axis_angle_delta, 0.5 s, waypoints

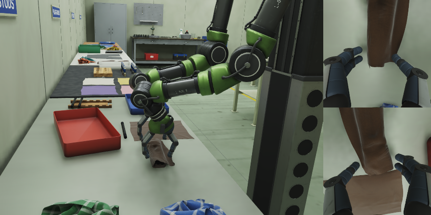R 395 -148 861, 5 9 -99, 99 -9 5, 82, tips 0 -50 146, 12 49 147, -12 49 147. L 404 13 859, 3 -9 -100, -100 9 -4, 67, tips 0 43 146, 12 -41 147, -12 -41 147. Base. Camera 609 937 1316, -21 -93 -29, -98 21 4

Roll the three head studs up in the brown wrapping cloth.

right position: -0.1 0.1 -2.0; rotation: 0.04 1.00 0.00 2.6; gripper: 8.2; thumb: 0.0 0.0 0.0; index: 0.0 0.0 0.0; middle: 0.0 0.0 0.0
left position: -0.1 0.0 -1.8; rotation: 0.19 0.98 0.00 2.1; gripper: 6.7; thumb: 0.0 0.0 0.0; index: 0.0 0.0 0.0; middle: 0.0 0.0 0.0
base: 0.0 0.0 0.0
